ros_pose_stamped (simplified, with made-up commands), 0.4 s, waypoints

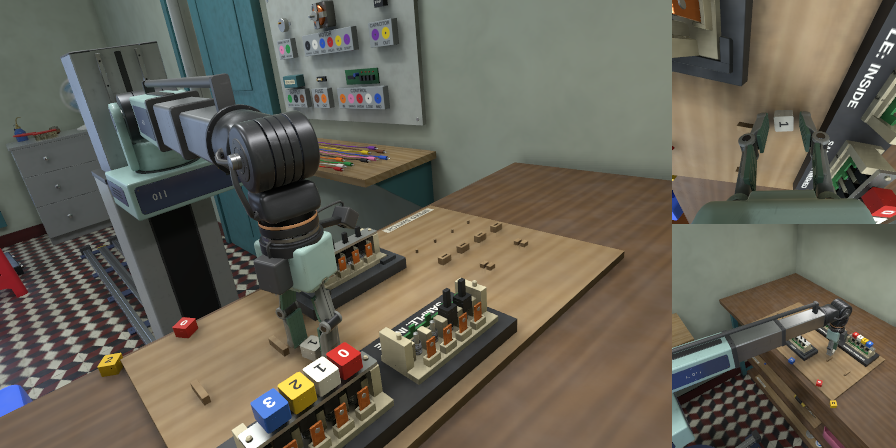R 815 -112 33, 0 0 -100, 97 26 0, 40. Base. Camera 1196 -319 352, -76 53 -38, 62 77 -15
pose: {position: {x: 0.8151, y: -0.1119, z: 0.0334}, orientation: {x: 0.608, y: 0.794, z: -0.002, w: 0.000}}
gripper: {position: 0.0399}
base: {forward: 0.0000, left: 0.0000, turn_left: 0.000}

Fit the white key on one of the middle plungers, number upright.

pose: {position: {x: 0.8150, y: -0.1118, z: 0.0312}, orientation: {x: 0.608, y: 0.794, z: -0.002, w: 0.001}}
gripper: {position: 0.0129}
base: {forward: -0.0001, left: 0.0000, turn_left: 0.000}
